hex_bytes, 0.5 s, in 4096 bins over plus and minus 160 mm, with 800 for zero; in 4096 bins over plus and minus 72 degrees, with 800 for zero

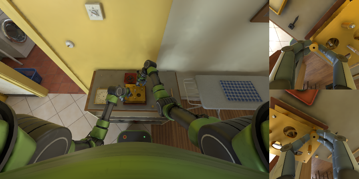R 60 834 475, 1 100 0, 85 -1 52, 15, tips 0 -18 145, 12 14 146, -12 14 146. L -76 834 339, -1 100 -1, 80 1 60, 17, tips 0 19 145, 12 -15 145, -12 -16 146. Base. Head 0 63. Camera 952, 0 89 45, 100 0 0

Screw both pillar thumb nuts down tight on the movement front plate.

8168027FC801800E0DFEF8007FB80280081A81780081580E7F4800800804803E14FC38008138008007ED8088007EC80E800800800800800
